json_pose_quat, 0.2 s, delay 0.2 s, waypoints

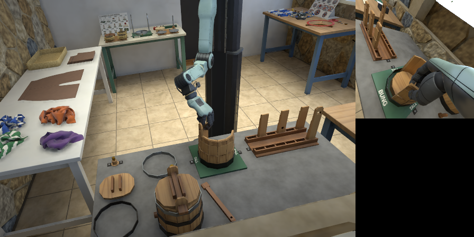R 500 213 172, 0 2 -100, 20 98 2, 10, tips 19 41 148, 30 70 150, 7 69 150, -13 52 67. Base. Camera 1407 756 935, -65 -52 -56, -58 81 -8
{"arm": {"position": [0.500, 0.213, 0.172], "rotation": [0.000, 0.102, 0.995, 0.008], "gripper": 0.010, "thumb": [0.019, 0.041, 0.148], "index": [0.030, 0.070, 0.150], "middle": [0.007, 0.069, 0.150], "ring": [-0.013, 0.052, 0.067]}, "base": [0.000, 0.000, 0.000]}

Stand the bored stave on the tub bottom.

{"arm": {"rotation": [0.001, 0.103, 0.995, 0.008], "gripper": 0.021, "thumb": [0.019, 0.035, 0.148], "index": [0.030, 0.076, 0.150], "middle": [0.008, 0.077, 0.150], "ring": [-0.013, 0.048, 0.077]}}
